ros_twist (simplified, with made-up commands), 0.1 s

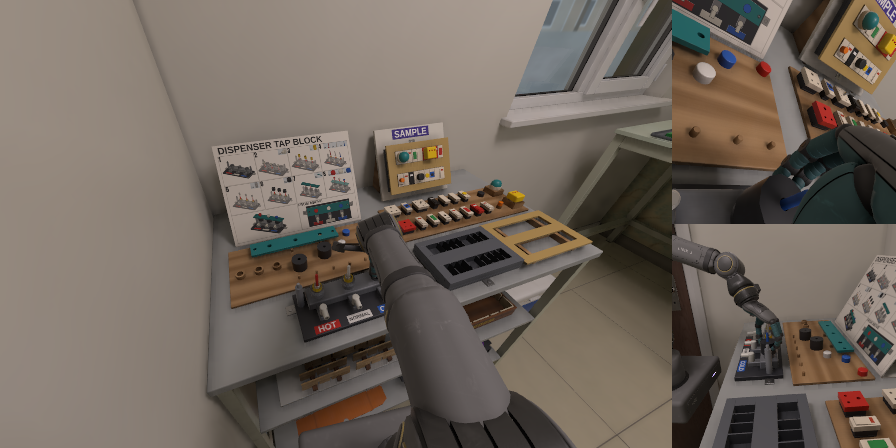R 421 -40 75, 0 0 -100, 83 -55 0, 39, tips 11 14 105, 18 66 105, 3 66 105. Camera 24 142 538, 77 -15 -62, -20 -98 0

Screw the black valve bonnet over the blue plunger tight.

twist: {linear: {x: -0.005, y: 0.004, z: 0.000}, angular: {x: 0.01, y: 0.01, z: 1.78}}
gripper: {position: 0.044}
thumb: {thumb_x: 0.000, thumb_y: 0.000, thumb_z: 0.000}
index: {index_x: 0.000, index_y: 0.010, index_z: 0.000}
middle: {middle_x: 0.000, middle_y: 0.010, middle_z: 0.000}
